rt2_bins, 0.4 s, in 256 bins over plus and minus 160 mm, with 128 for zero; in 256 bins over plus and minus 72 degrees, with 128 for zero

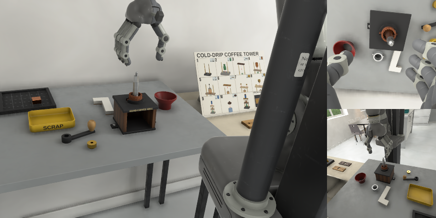R 501 282 247, 1 0 -100, -28 96 -1, 102, tips 0 -64 176, 30 61 178, 0 61 178, -30 61 178. Camera -400 409 491, 88 -21 -43, -19 -98 9

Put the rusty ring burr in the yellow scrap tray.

0 117 139 79 128 128 126 84 128 128 128 128 128 128 128 128 128 128 128 128
